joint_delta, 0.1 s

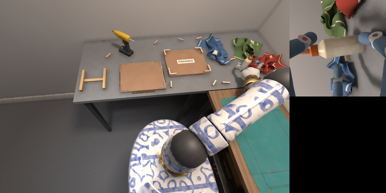R joints 66 62 9 86 139 45 45, 528 -569 60, 83 -49 -26, 5 55 -83, 74, tips 0 -45 147, 39 23 147, -39 23 147. Torso joints 516. Base. Head -6 60. Camera 6 144 703, 49 -5 -87, -10 -100 0

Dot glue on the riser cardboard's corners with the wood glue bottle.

R490523503454498478511500t500500500i500500500m500500500
